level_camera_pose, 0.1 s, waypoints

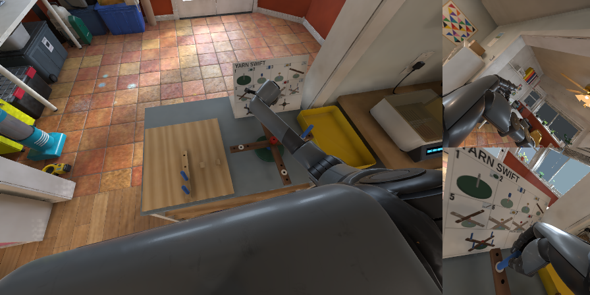R 228 615 574, 3 100 5, 55 -6 83, 9, tips 17 34 123, 25 59 125, 6 60 125, -14 43 57. L -537 5 204, -10 -1 100, 97 24 10, 96, tips 17 13 122, 29 -106 123, 6 -107 125, -18 -107 121. Base. Head -13 62. Camera 777, 0 88 48, 100 0 0
R557654393503600505555494583009t500500500i500500500m500500500r500500500 L366501301490499600597524510096t500500500i500500500m500500500r500500500 B500500500 E500500

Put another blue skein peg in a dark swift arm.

R557654393502600504555496583011i500502500m500501500r500499500 L365501301
